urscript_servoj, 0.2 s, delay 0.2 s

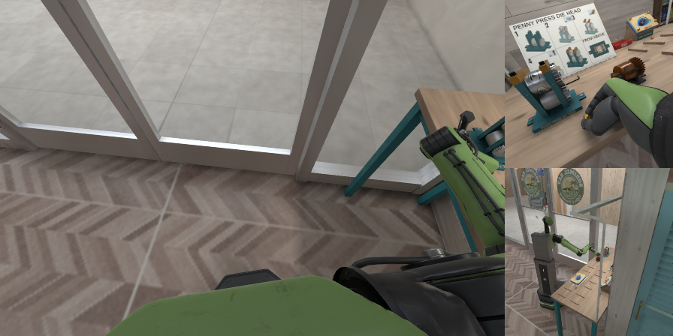R joints 0 58 84 -92 157, 383 -697 13, 44 -61 -66, -81 -58 0, 2, tips 16 35 123, 16 60 124, 7 44 64, -10 42 57. Torso joints 659. Base. Head -8 58. Camera 118 -10 540, 53 -7 -85, -14 -99 0
servoj([-0.0073, 1.0149, 1.4657, -1.5999, 2.7477])
rq_move(249)
set_thumb([0.016, 0.035, 0.123])
set_index([0.016, 0.060, 0.124])
set_middle([0.007, 0.044, 0.064])
set_ring([-0.010, 0.042, 0.057])
set_torso([0.659])
set_base([0.000, 0.000, 0.0000])
set_head([-0.1410, 1.0106])

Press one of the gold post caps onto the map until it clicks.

servoj([0.0032, 1.0675, 1.5748, -1.6893, 2.7089])
rq_move(253)
set_thumb([0.016, 0.036, 0.123])
set_index([0.016, 0.059, 0.124])
set_middle([0.007, 0.044, 0.066])
set_ring([-0.010, 0.042, 0.058])
set_base([0.000, 0.000, 0.0005])
